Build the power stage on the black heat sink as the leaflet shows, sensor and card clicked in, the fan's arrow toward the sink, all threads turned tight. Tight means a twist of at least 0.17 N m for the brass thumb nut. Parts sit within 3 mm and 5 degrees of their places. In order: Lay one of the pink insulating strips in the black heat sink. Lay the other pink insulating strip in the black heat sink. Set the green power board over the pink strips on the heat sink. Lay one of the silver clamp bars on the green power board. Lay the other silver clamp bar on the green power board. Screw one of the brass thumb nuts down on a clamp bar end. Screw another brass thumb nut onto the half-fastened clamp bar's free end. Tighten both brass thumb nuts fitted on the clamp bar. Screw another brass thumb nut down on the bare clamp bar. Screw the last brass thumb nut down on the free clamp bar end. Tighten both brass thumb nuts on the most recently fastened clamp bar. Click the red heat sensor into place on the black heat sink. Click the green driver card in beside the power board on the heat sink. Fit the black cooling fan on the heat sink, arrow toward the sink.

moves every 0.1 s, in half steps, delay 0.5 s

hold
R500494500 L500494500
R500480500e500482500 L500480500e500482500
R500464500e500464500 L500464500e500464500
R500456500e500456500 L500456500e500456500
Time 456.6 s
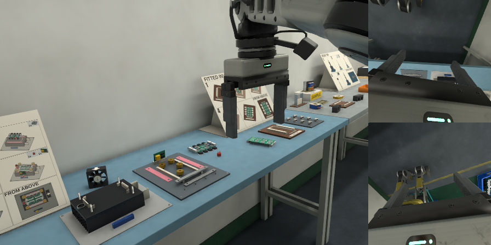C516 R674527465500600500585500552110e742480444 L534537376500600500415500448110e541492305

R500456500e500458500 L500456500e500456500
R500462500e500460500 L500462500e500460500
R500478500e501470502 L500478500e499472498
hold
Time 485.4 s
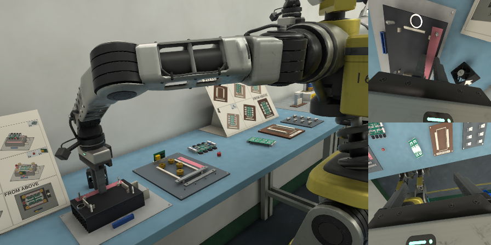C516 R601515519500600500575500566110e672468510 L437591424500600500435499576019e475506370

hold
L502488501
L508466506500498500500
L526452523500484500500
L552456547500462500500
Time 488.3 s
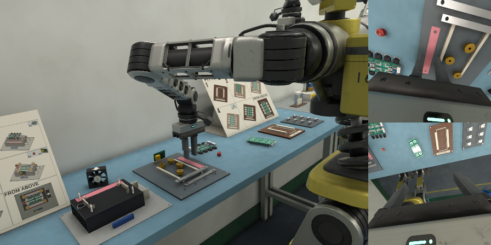C516 R601515519500600500575500566110e672467510 L501595481499600500424499435025e480506421

L500512500
L500506500
hold
hold
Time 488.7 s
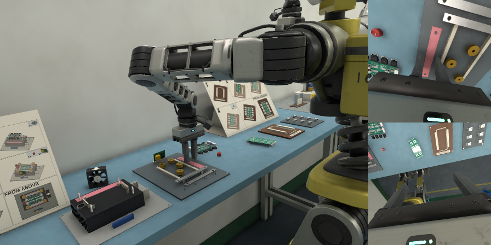C516 R601515519500600500575500566110e672467510 L501599481500600500424500435025e480509422

L500502500500500500489
hold
hold
hold
L500486500500500500493
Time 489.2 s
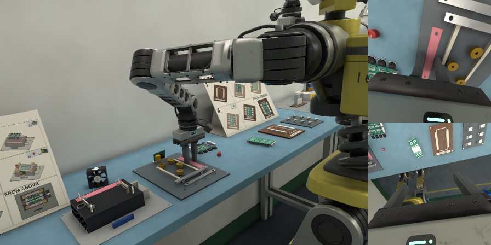C516 R601515519500600500575500566110e672467510 L501601481500600500424500435025e481510422

L500462498500500500504e495470495
L491434490500490500500
L478414470500474500500
L460418444500458500500
L441446417500446500500
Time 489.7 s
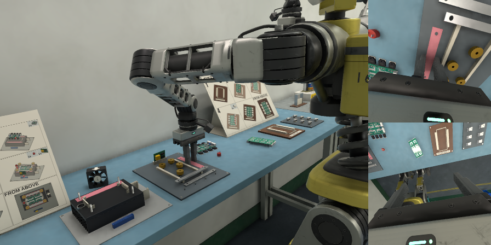C516 R601515519500600500575500566110e672467510 L501601481500600500424500435019e481510422

L429472402498438500500e477480388
L425490394498436500500e487488386
L427498394500436500500e496496382
L427502394500436498500e505512382
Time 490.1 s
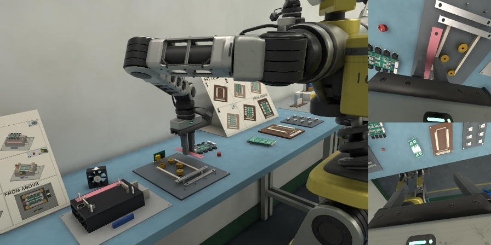C516 R601515519500600500575500566110e672468510 L498585476500600501434500425019e476499411

L425500394498438499500e513524384
L425502394498438500500
L428502396499438502500
L429500400499440502500
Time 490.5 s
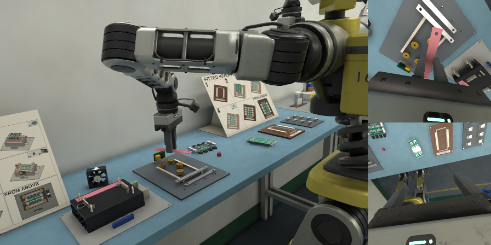C516 R601515519500600500575500566110e672468510 L482580455499600500475500403019e473497385

L437504408498446500500
L446508422500452500500
L459514442500464500500
L473520463498478500500
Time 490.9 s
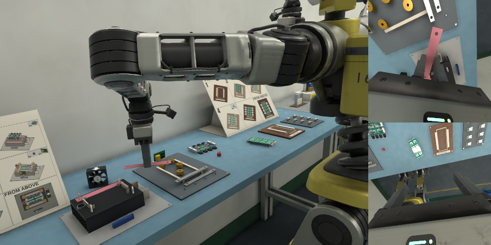C516 R601515519500600500575500566110e672468510 L466580431500600500523500403019e478502361

L485518481498488500500
L494510493
hold
hold
